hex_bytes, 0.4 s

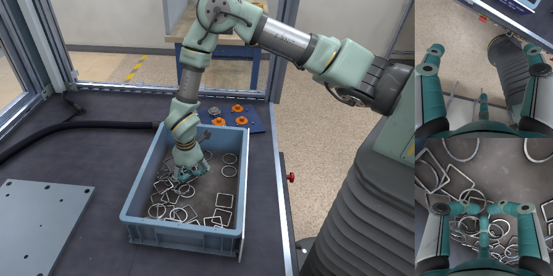R -56 675 602, 5 99 12, 30 10 -95, 16, tips 0 -16 133, 13 8 132, -14 8 133. L 303 326 21, 0 100 0, -74 0 68, 142, tips 0 82 147, 71 -41 147, -71 -41 147. Base. Camera 703, 0 65 76, 100 0 0

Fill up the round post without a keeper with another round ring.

81A7B46DB7F67E36D9DA68007CD80083A81880F7DF80A7FD800800800800800800000800800800800800800800800800800800800
